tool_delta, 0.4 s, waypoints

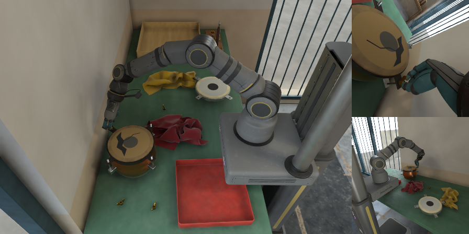R -264 779 693, -27 96 8, -28 0 -96, 7, tips 15 29 104, 18 49 105, 3 49 105. Base. Camera 945, 0 73 69, 100 0 0

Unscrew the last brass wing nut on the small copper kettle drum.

R497499490485492455499t498500500i500499499m500500499 B500500500
